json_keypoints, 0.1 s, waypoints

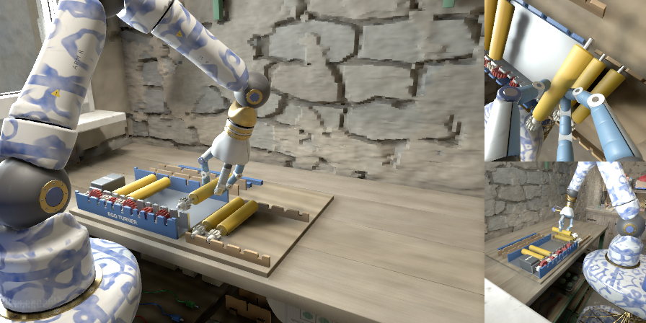R 446 -72 94, 1 39 -92, 1 -92 -39, 17, tips 0 -34 146, 4 6 146, -8 5 145. Base. Camera -223 -541 433, 81 49 -32, 51 -86 -3
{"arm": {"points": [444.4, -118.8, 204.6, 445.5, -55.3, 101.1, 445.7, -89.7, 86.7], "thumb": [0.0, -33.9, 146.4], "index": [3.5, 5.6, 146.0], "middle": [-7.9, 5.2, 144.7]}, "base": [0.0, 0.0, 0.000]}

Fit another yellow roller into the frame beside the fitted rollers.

{"arm": {"points": [446.9, -17.3, 203.4, 446.1, 40.3, 97.5, 446.5, 19.4, 88.6], "thumb": [0.0, -17.0, 140.5], "index": [-12.6, -7.3, 133.7], "middle": [6.5, -4.2, 135.2]}, "base": [-0.3, -0.5, -0.001]}
